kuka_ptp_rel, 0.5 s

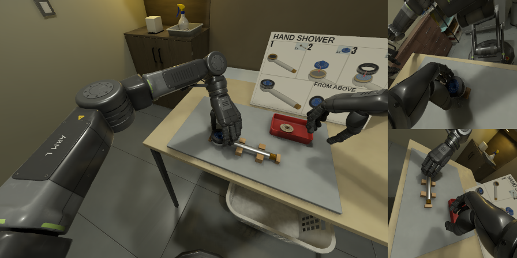R joints 93 62 -59 110 94 -78 2, 495 -229 137, 0 0 -100, 70 71 0, 30, tips 15 24 124, 20 69 125, 4 69 125, -13 69 121, -28 71 110. L joints 104 14 -91 59 130 -95 -95, 522 28 47, 0 1 -100, 79 61 0, 67, tips 15 -6 125, 22 -89 125, 4 -87 126, -12 -83 122, -28 -86 109. Torso joints 169. Base. Camera 172 19 430, 67 20 -71, 23 -97 -5

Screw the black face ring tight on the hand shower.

R: PTP_REL {A1 0.00, A2 0.11, A3 0.08, A4 -0.11, A5 0.14, A6 0.00, A7 -0.19}
R: GRIP(30.3)
L: PTP_REL {A1 8.97, A2 15.91, A3 -11.55, A4 29.66, A5 -11.23, A6 40.83, A7 58.63}
L: GRIP(68.3)
L: SET_thumb({thumb_x -0.3, thumb_y -1.0, thumb_z 0.1})
L: SET_index({index_x -1.0, index_y 1.2, index_z 0.1})
